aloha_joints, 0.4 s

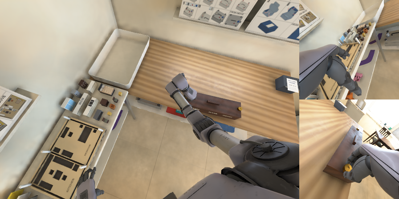R joints 14 12 65 -14 -105 134, 376 -467 890, 1 0 -100, -77 -64 0, 19, tips 14 29 124, 22 64 126, 5 63 125, -12 43 55, -28 40 51. L joints -52 0 139 0 -43 0, 224 271 1000, 12 0 -99, -99 0 -12, 96, tips 15 12 123, 26 -105 124, 5 -106 125, -16 -106 122, -40 -102 103. Torso joints 643. Base. Head -31 68. Camera 209 -30 1731, 33 -20 -92, -52 -85 0
[-0.901, 0.003, 2.418, 0.000, -0.746, 0.001, 1.00, 0.015, 0.012, 0.123, 0.026, -0.105, 0.124, 0.005, -0.106, 0.125, -0.016, -0.106, 0.122, -0.040, -0.102, 0.103, 0.243, 0.217, 1.127, -0.243, -1.834, 2.342, 0.20, 0.014, 0.029, 0.124, 0.022, 0.064, 0.126, 0.005, 0.063, 0.125, -0.012, 0.043, 0.055, -0.028, 0.040, 0.051, 0.643, 0.000, 0.000, 0.000, -0.548, 1.179]

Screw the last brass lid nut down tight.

[-0.901, 0.004, 2.418, 0.000, -0.748, 0.001, 1.00, 0.015, 0.012, 0.123, 0.026, -0.105, 0.124, 0.005, -0.106, 0.125, -0.016, -0.106, 0.122, -0.040, -0.102, 0.103, 0.379, 0.261, 0.950, -0.018, -1.947, 2.705, 0.05, 0.019, 0.049, 0.117, 0.021, 0.053, 0.122, 0.005, 0.054, 0.122, -0.012, 0.043, 0.055, -0.027, 0.040, 0.051, 0.642, 0.000, 0.000, 0.000, -0.545, 1.179]
